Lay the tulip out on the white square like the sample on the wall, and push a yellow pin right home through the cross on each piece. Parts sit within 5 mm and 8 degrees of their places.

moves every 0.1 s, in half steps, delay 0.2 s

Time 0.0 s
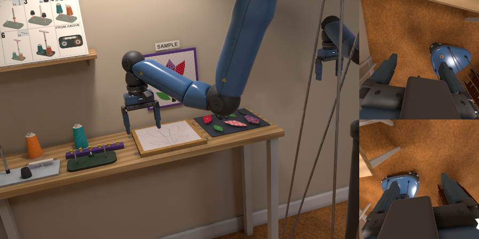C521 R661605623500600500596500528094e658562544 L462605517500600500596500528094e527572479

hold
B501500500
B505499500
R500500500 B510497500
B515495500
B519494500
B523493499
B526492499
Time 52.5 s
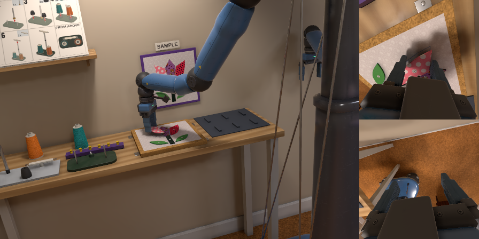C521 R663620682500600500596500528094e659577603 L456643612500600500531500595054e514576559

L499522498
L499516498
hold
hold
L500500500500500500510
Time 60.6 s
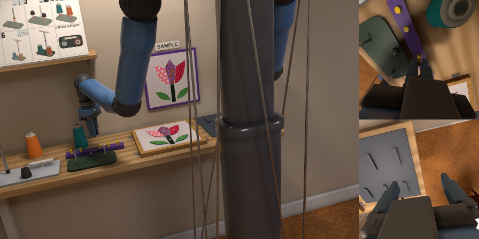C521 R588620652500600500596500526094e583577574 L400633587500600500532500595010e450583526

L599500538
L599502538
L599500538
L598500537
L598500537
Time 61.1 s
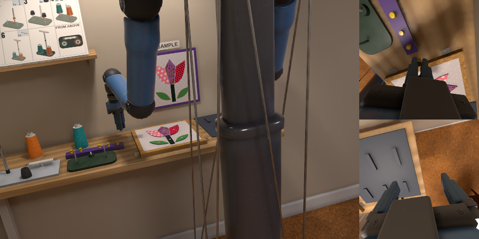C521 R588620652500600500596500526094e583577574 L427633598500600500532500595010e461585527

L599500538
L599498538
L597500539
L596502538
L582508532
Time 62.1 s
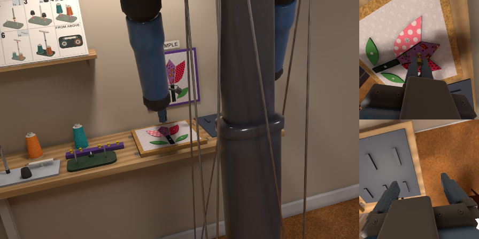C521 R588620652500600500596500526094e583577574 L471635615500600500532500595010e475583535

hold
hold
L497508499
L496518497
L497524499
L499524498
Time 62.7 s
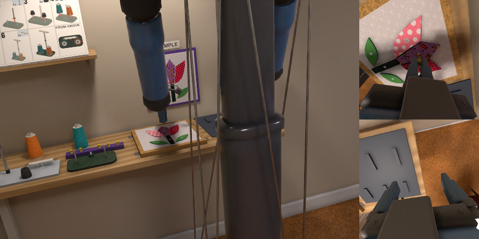C521 R588620652500600500596500526094e583577574 L471636615500600500533500595010e475583535

L500518500
L500512500
L500508500
L500508500
L500510500
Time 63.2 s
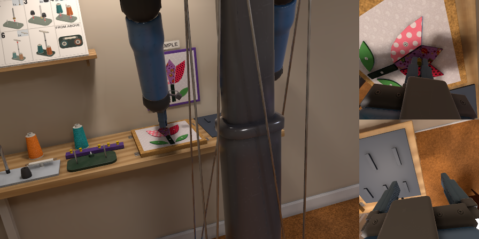C521 R588620652500600500596500526094e583577574 L470642615500600500532500595010e474583535

L500512500
L500516500
L500520500
L500520500
L500520500
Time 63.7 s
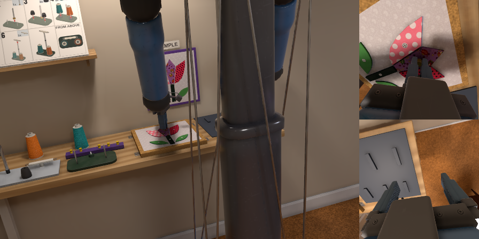C521 R588620652500600500596500526094e583577574 L470644615500600500532500595010e474583535

hold
hold
hold
L500524500
L500526500
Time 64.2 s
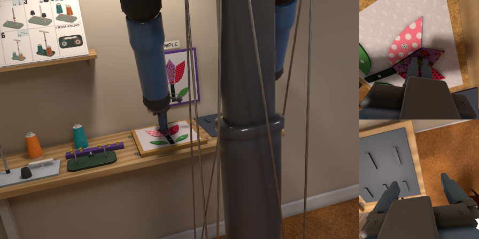C521 R588620652500600500596500526094e583577574 L470645615500600500532500595010e474583535

L500526500
L500526500
L500526500
hold
hold
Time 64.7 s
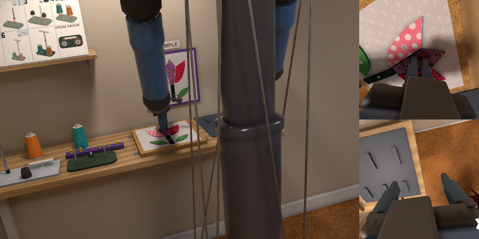C521 R588620652500600500596500526094e583577574 L470646615500600500532500595010e474583535

L500512500499500498512
L500502500
L500500500
L500498500
L502482499
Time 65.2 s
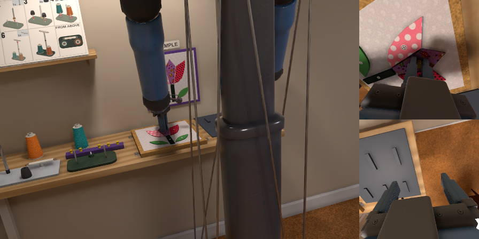C521 R588621652500600500596500526094e583577574 L470647615500600500533500595020e474583535

L498464496
L481452490
L459448481
L432464470
L413488460
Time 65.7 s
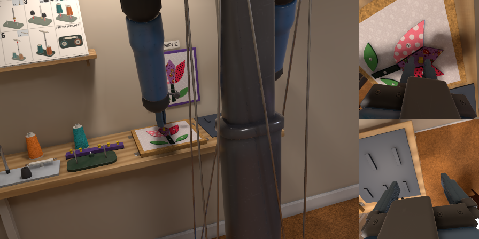C521 R588620652500600500596500526094e583577574 L467638613500600500533500595022e474584534

L403500453
L402500454
L403500453
L405500453
L406502454499500503500
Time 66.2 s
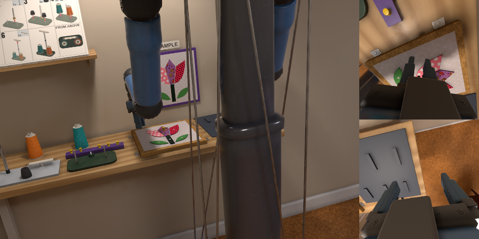C521 R588620652500600500596500526094e583577574 L443635602501600500532500595022e467586527

L411504459
L434512469
L458518479
L481512490
L495504498
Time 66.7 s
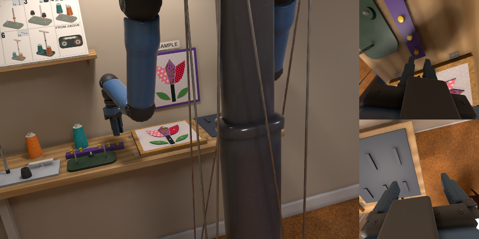C521 R588620652500600500596500526094e583577574 L421637591500600500533500595022e461587523

L500500500
hold
hold
hold
L502516499
L502532499
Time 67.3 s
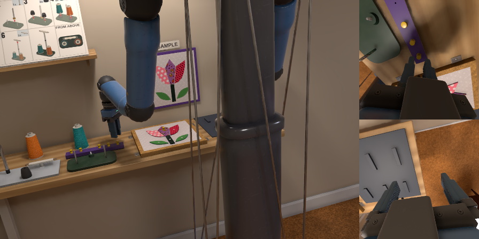C521 R588620652500600500596500526094e583577574 L419638591500600500532500595022e460587522

L502538499
L500534500
L500520500
hold
hold
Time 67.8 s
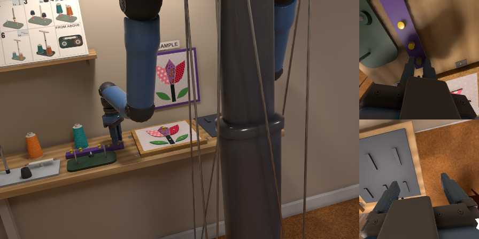C521 R588620652500600500596500526094e583577574 L420646590500600500532500595022e461587522

hold
hold
L500500500500500500478
hold
hold
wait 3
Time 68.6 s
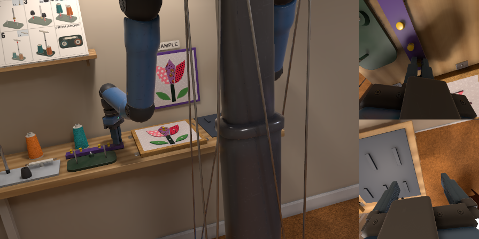C521 R588620652500600500596500526094e583577574 L420646591500600500532500595011e461587522

L499492498
L499480498
L500464500
L500446500
L520446508
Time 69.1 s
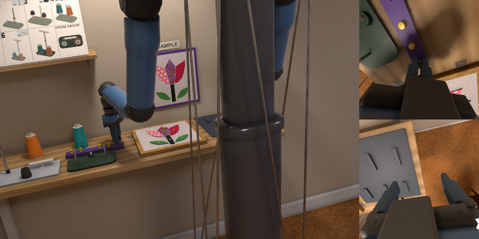C521 R588620652500600500596500526094e583577574 L419644590500600500532500595010e461587522

L553460520
L579476531
L590490534
L591498536
L591500536
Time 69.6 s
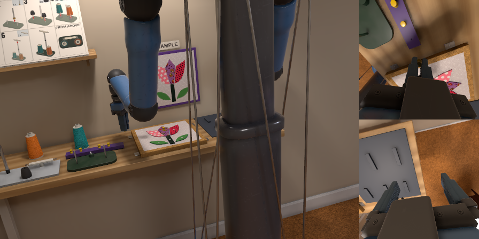C521 R588620652500600500596500526094e583577574 L432633595499600500532500595010e463587523

L591500536
L591500536
L591500536
L593498535
L591500536
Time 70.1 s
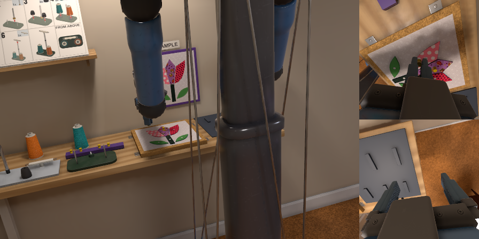C521 R588620652500600500596500526094e583577574 L457633605499600500532501595010e470586527

L588502535
L573508527
L548516518
L525514509
L508506503
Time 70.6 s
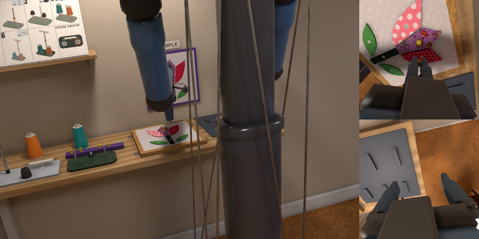C521 R588620652500600500596500526094e583577574 L480635614499600499532501595010e477583534

hold
L500500500
hold
L500504500
L499512498
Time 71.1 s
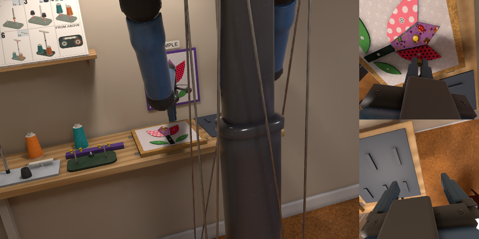C521 R588620652500600500596500526094e583577574 L482636615500600500532500595010e478583535

L499520498
L499524498
L499520498
L499512498
L500508500
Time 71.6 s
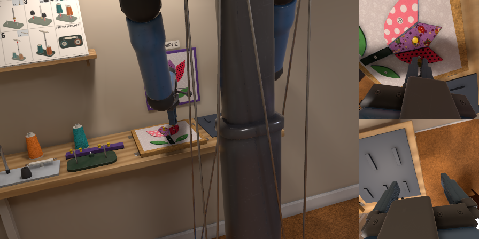C521 R588620652500600500596500526094e583577574 L482641615500600500532500595010e478583535

L502508499
L502508499
L500512500
L500514500
L500516500
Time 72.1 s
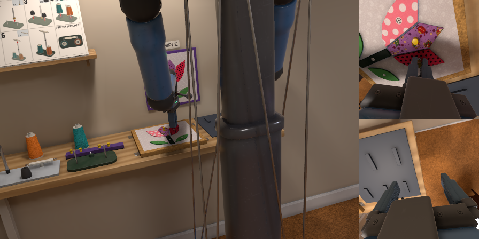C521 R588620652500600500596500526094e583577574 L482643615500600500532500595010e478583535

L500518500
L500518500
L500516500
hold
hold
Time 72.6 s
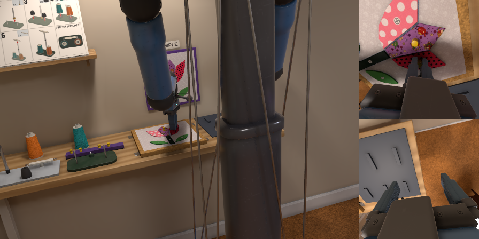C521 R588620652500600500596500526094e583577574 L482646615500600500533500595010e478583535

hold
L500508500500500500512
L500502500
hold
L500498500
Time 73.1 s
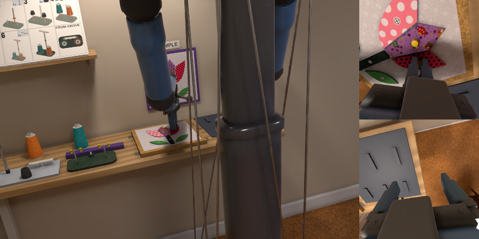C521 R588620652500600500596500526094e583577574 L482646615500600500533500595010e478583535

L499482498
L496466497
L480456492
L459452486
L432468474
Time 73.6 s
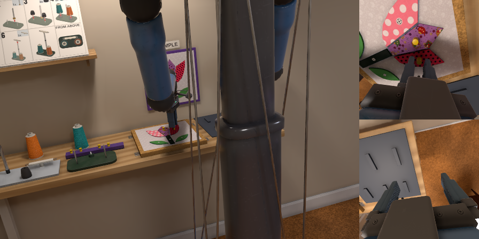C521 R588620652500600500596500526094e583577574 L481641615500600500533500595022e478583535

L413488467
L404498462
L403500465
L405500464
L405500464
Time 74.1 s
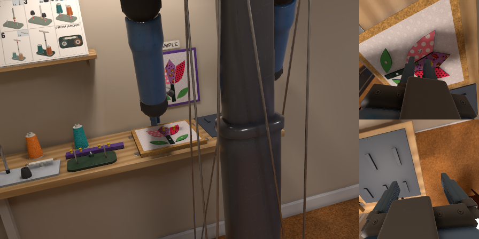C521 R588620652500600500596500526094e583577574 L457635606500600500532500595022e471586527

L405500464
L405500464
L403500465
L403500465
L407502465
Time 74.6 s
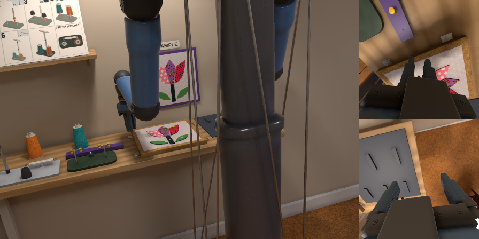C521 R588620652500600500596500526094e583577574 L433635597500600500533500595022e465587524

L413504467
L433510476
L459516486
L482512491
L496504497
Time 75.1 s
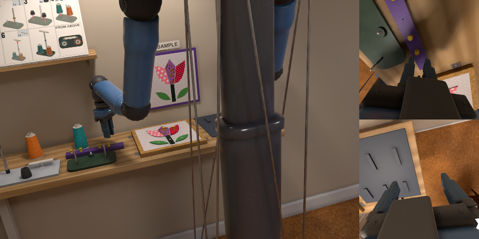C521 R588620652500600500596500526094e583577574 L410638588500600500533500595022e457585524

hold
hold
L500516500
L500530500
L502536499
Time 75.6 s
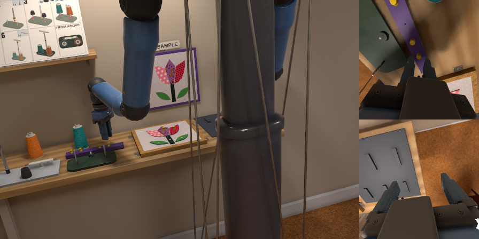C521 R588620652500600500596500526094e583577574 L410639588500600500533500595022e456585523

L502532499
L500518500
hold
L500500500
hold
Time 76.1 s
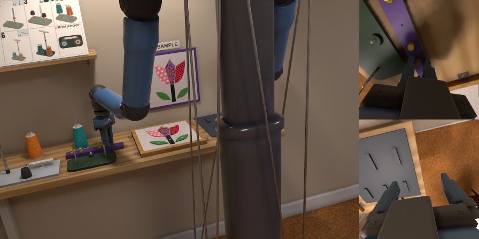C521 R588620652500600500596500526094e583577574 L410646588500600500533500595022e457586523

L500500500500500500478
hold
hold
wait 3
L502496499
L502486499
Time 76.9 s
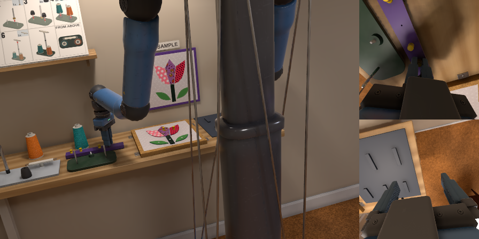C521 R588620652500600500596500526094e583577574 L410646588500600500533500595010e457586523

L500474500
L500456500
L505446502
L532452513
L563464526
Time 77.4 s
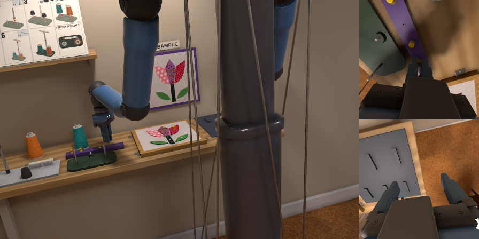C521 R588620652500600500596500526094e583577574 L410641588500600500533500595010e457586523

L582480532
L588494535
L589500537
L589500537
L588500535
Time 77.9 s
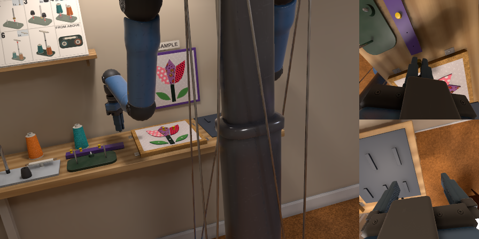C521 R588620652500600500596500526094e583577574 L427633595499600500532500595010e462586524

L588500535
L588502535
L582504532
L559510523
L535516515
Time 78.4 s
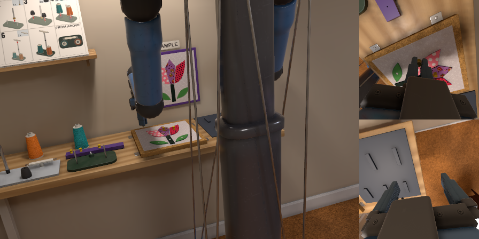C521 R588620652500600500596500526094e583577574 L451633605499600500532500595010e469586528

L515512508
hold
L499500498
hold
hold
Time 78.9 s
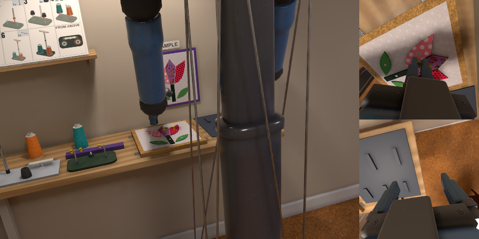C521 R588620652500600500596500526094e583577574 L460636609500600500532500595010e472585530

hold
L500508500
L500518500
L501522497
L501522497
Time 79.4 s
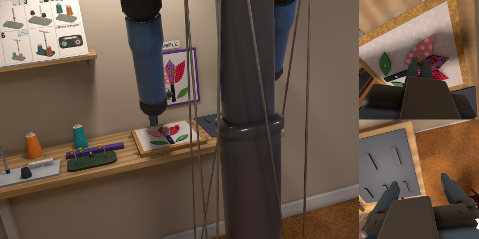C521 R588620652500600500596500526094e583577574 L460637609500600500532500595010e472585530

L500518500
L500510500
L500506500
L500508500
L500510500
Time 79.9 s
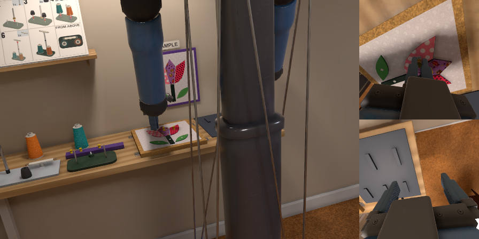C521 R588620652500600500596500526094e583577574 L460642609500600500533500595010e472585530

L500512500
L500514500
L500518500
L500520500
L500518500
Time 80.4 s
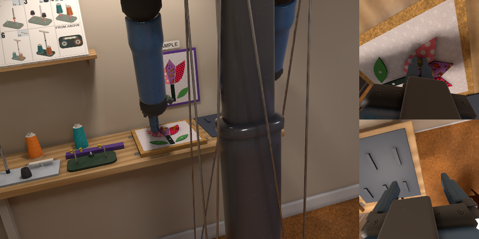C521 R588620652500600500596500526094e583577574 L460644609500600500532500595010e472585530

L500516500
hold
hold
L499508498499500498512
L499502498
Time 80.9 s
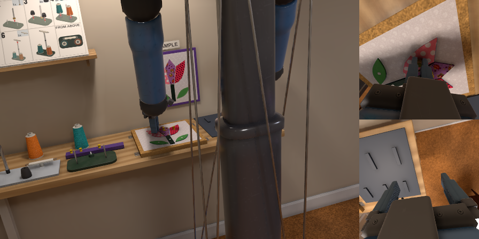C521 R588620652500600500596500526094e583577574 L460645609500600500532500595010e472585530

hold
L500498500
L500482500
L497466499
L482456491
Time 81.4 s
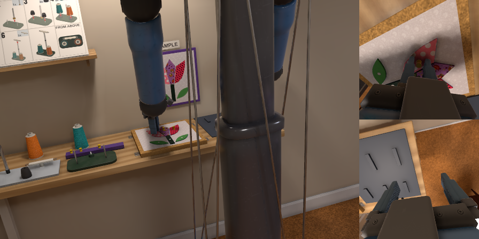C521 R588620653500600500596500526094e583577574 L460645609500600500532500595022e472586530

L459454483
L432470474
L414488468
L405498464
L405500464
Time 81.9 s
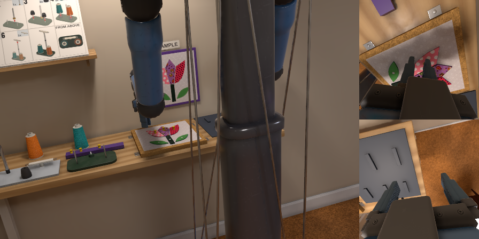C521 R588620652500600500596500526094e583577574 L449635604500600500532500595022e469586528

L406500463
L405500464
L405500464
L405500466
L407502465
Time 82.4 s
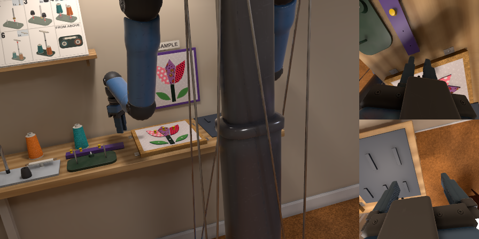C521 R588620652500600500596500526094e583577574 L423635595501600500533500595022e461586525

L414504466
L435510475
L460516485
L483512493
hold
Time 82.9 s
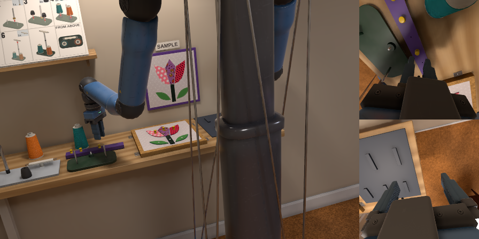C521 R588620652500600500596500526094e583577574 L401638586501600500533500595022e452584525

hold
hold
L500516500
L500532500
L500536500
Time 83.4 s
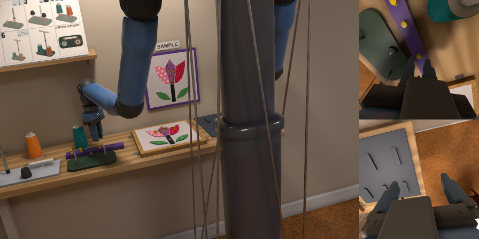C521 R588620652500600500596500526094e583577574 L400639586500600500533500595022e452584525

L500530500
L500518500
hold
hold
hold
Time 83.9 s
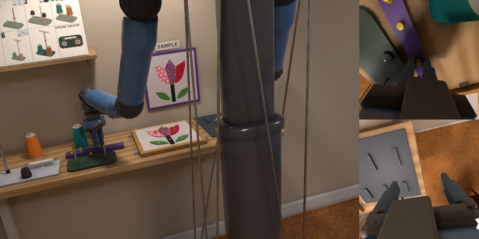C521 R588620652500600500596500526094e583577574 L400646586500600500532500595022e451584525

L500500500500500500478
hold
hold
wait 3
L502498499
L502484499
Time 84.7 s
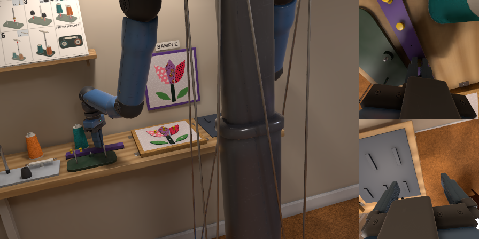C521 R588620652500600500596500526094e583577574 L400646586500600500533500595010e451584525

L502468499
L504448500
L516436501
L555452501
L591476502
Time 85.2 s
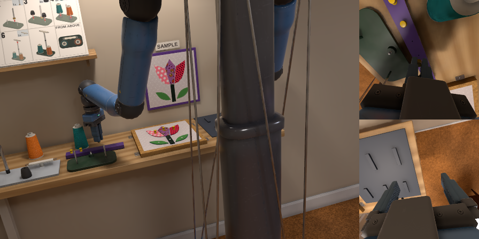C521 R588620652500600500596500526094e583577574 L401638586500600500532500595010e452584525

L609492502
L613498500
L611502501
L609502502
L609500502
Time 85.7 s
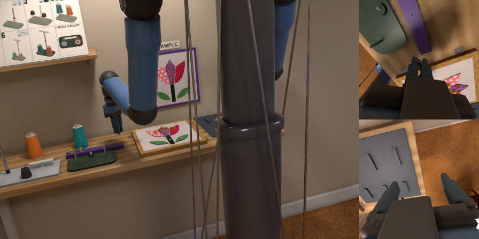C521 R588620652500600500596500526094e583577574 L427633587500600500532500595010e463588519

L611500501
L611500501
L609502502
L610502503
L605504502
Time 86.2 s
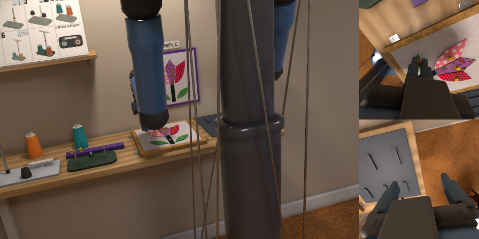C521 R588620652500600500596500526094e583577574 L457633587500600500532500595010e473591511

L577514500
L548520502
L523514501
L507504501
hold
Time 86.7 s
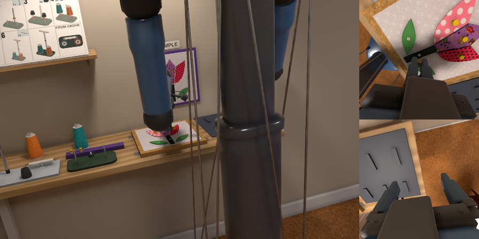C521 R588620652500600500596500526094e583577574 L478636587500600500533500595010e477591509

hold
L500508500
L500518500
L499522498
L499522498
L500518500
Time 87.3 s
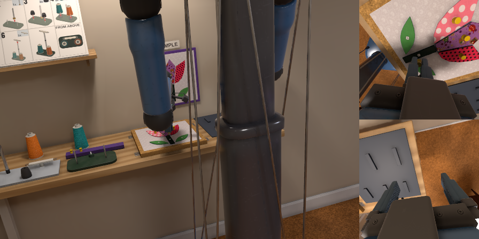C521 R588620652500600500596500526094e583577574 L478638587500600500532500595010e477591509

L500512500
L500506500
L500506500
L500510500
L500514500
